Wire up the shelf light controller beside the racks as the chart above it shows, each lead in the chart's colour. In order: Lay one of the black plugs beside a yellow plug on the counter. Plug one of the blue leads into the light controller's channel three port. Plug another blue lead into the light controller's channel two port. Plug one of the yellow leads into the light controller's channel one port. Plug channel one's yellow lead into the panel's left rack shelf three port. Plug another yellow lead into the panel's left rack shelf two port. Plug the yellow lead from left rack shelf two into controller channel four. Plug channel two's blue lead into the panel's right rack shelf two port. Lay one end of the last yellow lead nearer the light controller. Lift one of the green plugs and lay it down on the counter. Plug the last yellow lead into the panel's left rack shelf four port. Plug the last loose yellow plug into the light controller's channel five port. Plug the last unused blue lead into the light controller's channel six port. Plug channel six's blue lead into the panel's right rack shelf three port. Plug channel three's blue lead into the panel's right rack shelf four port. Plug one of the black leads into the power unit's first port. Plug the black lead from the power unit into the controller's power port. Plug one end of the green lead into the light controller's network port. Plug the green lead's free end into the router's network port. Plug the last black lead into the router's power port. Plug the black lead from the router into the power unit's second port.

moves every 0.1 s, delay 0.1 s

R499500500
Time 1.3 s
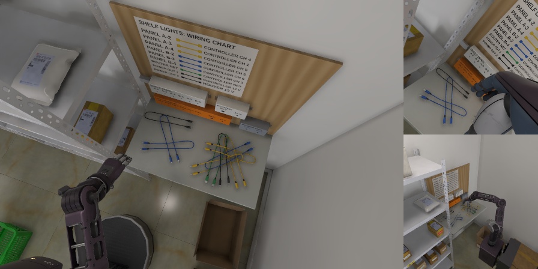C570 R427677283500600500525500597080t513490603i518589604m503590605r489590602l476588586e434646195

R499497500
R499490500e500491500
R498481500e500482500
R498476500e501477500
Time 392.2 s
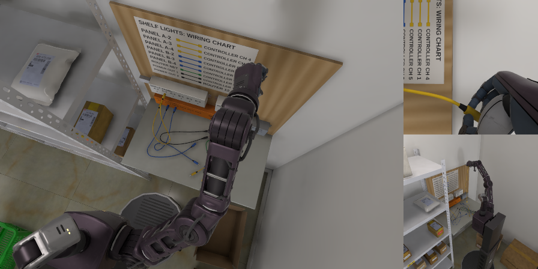C570 R533609324569563536478471593002t514528590i515548591m505537554r491535548l482535544e493635245

hold
hold
hold
hold
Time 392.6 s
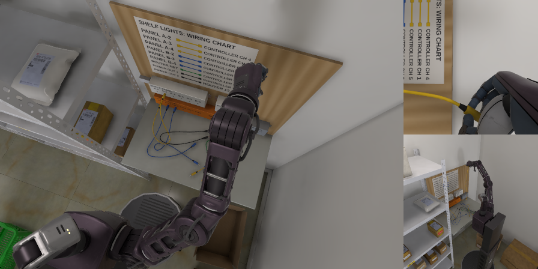C570 R533609324569563536478471593002t514528590i515548591m505537554r491535548l482535544e493635245

hold
hold
hold
hold
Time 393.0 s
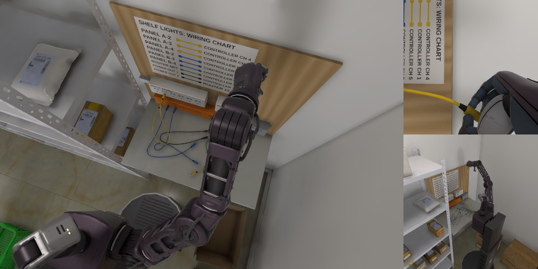C570 R533609324569563536478471593002t514528590i515548591m505537554r491535548l482535544e493635245

hold
hold
hold
hold
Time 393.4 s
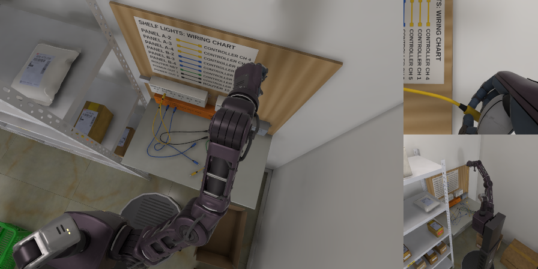C570 R533609324569563536478471593002t514528590i515548591m505537554r491535548l482535544e493635245

hold
hold
hold
hold
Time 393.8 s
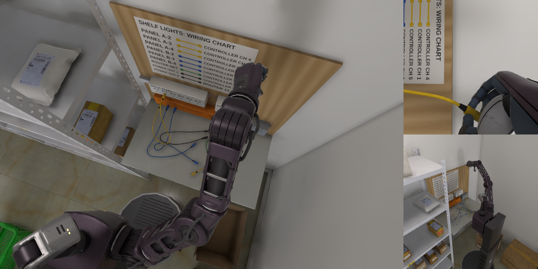C570 R533609324569563536478471593002t514528590i515548591m505537554r491535548l482535544e493635245

hold
hold
hold
hold
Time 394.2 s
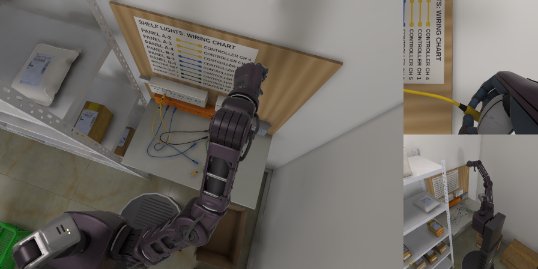C570 R533609324569563536478471593002t514528590i515548591m505537554r491535548l482535544e493635245

hold
hold
hold
hold
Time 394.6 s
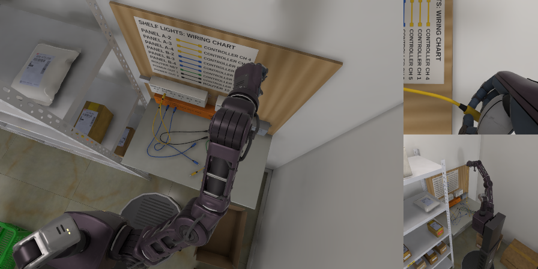C570 R533609324569563536478471593002t514528590i515548591m505537554r491535548l482535544e493635245

hold
R491500500500497497500
R483501501499493495500
R478502500498491493500
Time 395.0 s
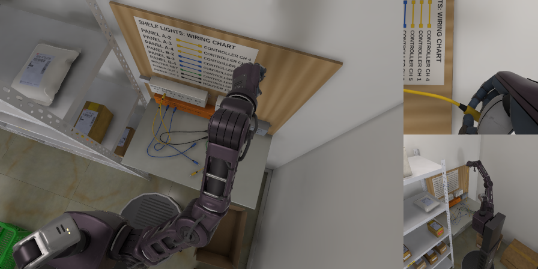C570 R531609324569562537475472593002t514528590i515548591m505537554r491535548l482535544e494636245

R478502501498491494500
R478504501498492494500
R478506502498492495500
R478508502497491495500
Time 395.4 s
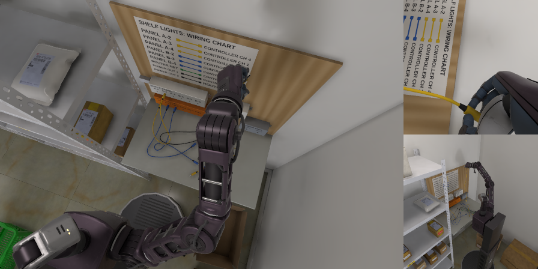C570 R523611325570557544462478590002t514528590i515548591m505537554r491535548l482535544e497637241

R478510503497491495500
R478513504497491495500t502504498
R478515504497491495500e507505494
R478517504496490495500e506505494
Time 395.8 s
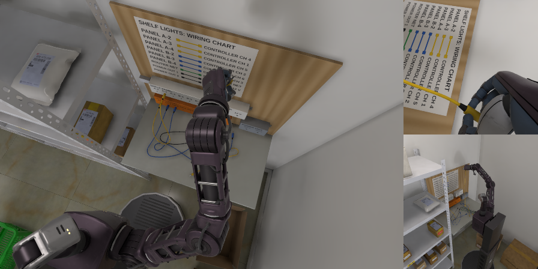C570 R515615327568554550450484585002t515528590i515548591m505537554r491535548l482535544e500639239

R478519504496490495500
R477521505496491495500
R478523506496491496500
R485532505497491497500
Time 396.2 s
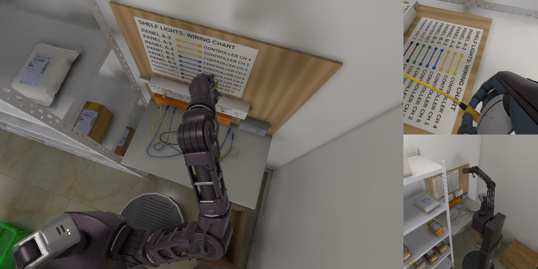C570 R507623329565552555439493579002t515528590i515548591m505537554r491535548l482535544e502641237

R490543502499490498500
R484547495500487497500e523527483
R471546488500485496500e520524481
R459542484500483496500e516521482
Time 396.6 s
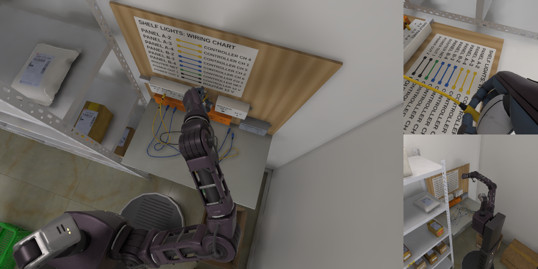C570 R501639329558550564427497569002t515528590i515548591m505537554r491535548l482535544e509649234

R453541483499483496500
R454540483498483498500
R455541484498483499500
R457542484497483501500
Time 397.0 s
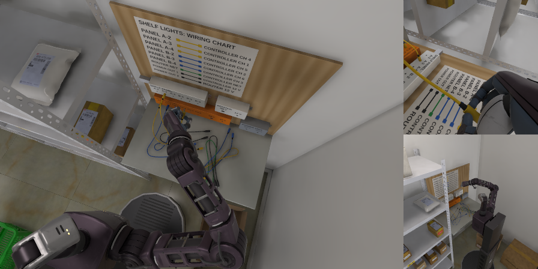C570 R483656323545548576414501550002t515528590i515548591m505537554r491535548l482535544e514657228

R458543485495484501500t499504499
R459545486493485503500e504511501
R461546488492485505500e503510504
R461548489491485506500e503510508
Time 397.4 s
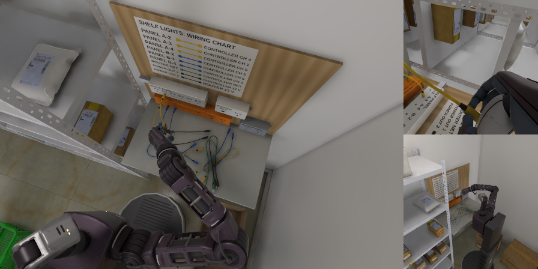C570 R466674318527554580405501531002t514528590i515548591m505537554r491535548l482535544e517663227

R462547490489486507500e502508513
R462548489488486508500
R463547488487487508500
R463548489485487509500
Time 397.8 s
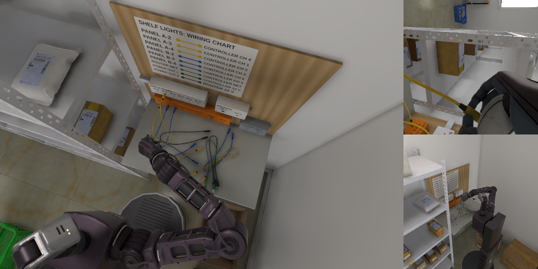C570 R450693313506566575401494512002t514528590i515548591m505537554r491535548l482535544e518666232

R463548493483488510500
R463546503482490510500e491512542
R464544515482493510500e487515549
R473540531483498509500e484521550
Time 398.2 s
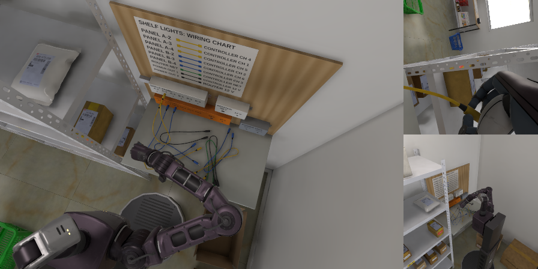C570 R436712312486581557402482500002t514528590i515548591m505537554r491535548l482535544e516671245

R486536543485504508500
R505532547488511506500
R522531545490515505500
R537530535491517503500
